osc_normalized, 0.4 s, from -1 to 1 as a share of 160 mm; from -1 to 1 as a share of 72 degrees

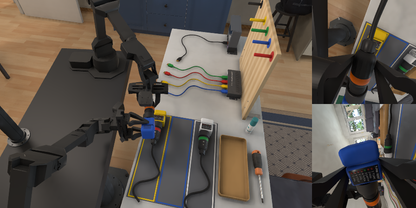R 326 31 153, 100 5 4, 5 -9 -99, 52. L 329 136 150, 5 -10 -99, 100 2 5, 37. Camera 399 -417 847, -5 63 -78, 100 8 0

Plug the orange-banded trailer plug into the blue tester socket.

[0.000, 0.011, 0.005, -0.002, -0.004, 0.009, -0.29, -0.004, -0.007, 0.006, -0.001, 0.003, 0.001, 0.17]
